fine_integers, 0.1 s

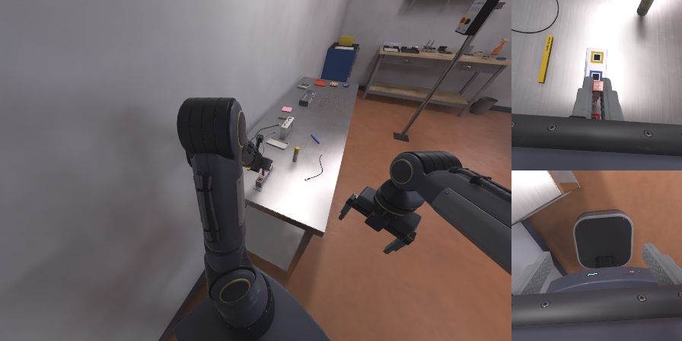R 376 28 1126, 0 0 -100, 0 -100 0, 110. L 442 478 1011, 62 25 -74, 37 -93 0, 9. Base. Camera 26 63 1556, 47 53 -71, 75 -66 0
37637,2778,112614,31403,15,-25,11000,44216,47752,101088,-27650,-5297,-10577,897,0,0,0

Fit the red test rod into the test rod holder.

37635,2763,112615,31411,14,-11,11000,44174,47831,100480,-27630,-5310,-10583,9,-1,0,0
